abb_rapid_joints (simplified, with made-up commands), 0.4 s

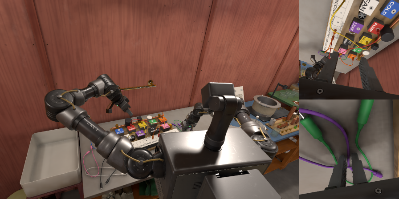R joints 89 25 -116 84 -49 -17 142, 654 -211 15, 40 4 -92, -10 99 0, 12. L joints 127 54 -113 113 -56 23 95, 525 262 312, 23 -46 -85, 89 45 0, 40. Torso joints 719. Camera -329 333 922, 84 -19 -51, -18 -98 7
T_ROB_R: MoveAbsJ [88.9,25.2,-116.2,84.0,-49.0,-17.3,141.7], v10, fine, tool0;
T_ROB_R: g_MoveTo 11.8;
T_ROB_L: MoveAbsJ [126.5,54.5,-112.5,113.0,-55.7,23.2,94.8], v10, fine, tool0;
T_ROB_L: g_MoveTo 40.1;
Set_torso [719.3];

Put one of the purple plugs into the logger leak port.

T_ROB_R: MoveAbsJ [88.8,25.4,-116.1,84.4,-48.6,-17.9,141.7], v10, fine, tool0;
T_ROB_R: g_MoveTo 0.0;
